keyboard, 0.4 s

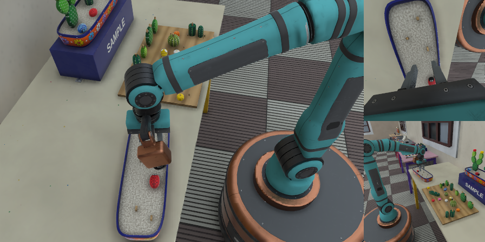R -88 714 492, 0 100 -1, 100 0 4, 36. Camera 1583, 0 78 62, 100 0 0

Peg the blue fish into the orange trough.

> a9 w95 q5
